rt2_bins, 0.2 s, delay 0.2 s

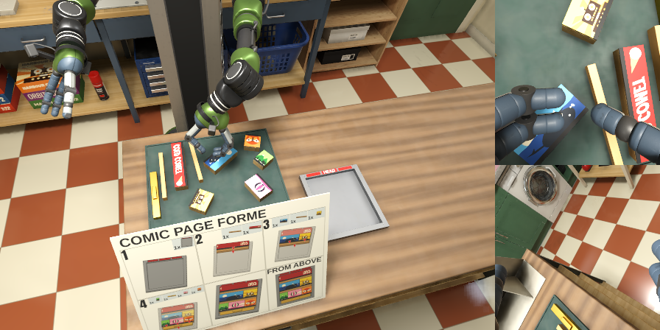R 472 -212 257, 81 -18 -56, -51 -69 -51, 126, tips 0 -75 146, 12 74 147, -12 74 147. L 457 128 90, 38 -9 -92, -3 -100 8, 20, tips 0 19 130, 12 -18 131, -12 -18 131. Base. Camera 966 219 794, -56 2 -83, -2 100 4

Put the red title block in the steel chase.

0 128 128 128 128 128 128 0 128 128 128 128 128 128 128 128 128 128 99 125 135 165 146 186 128 128 128 128 128 128 128 128 128 128 128 128
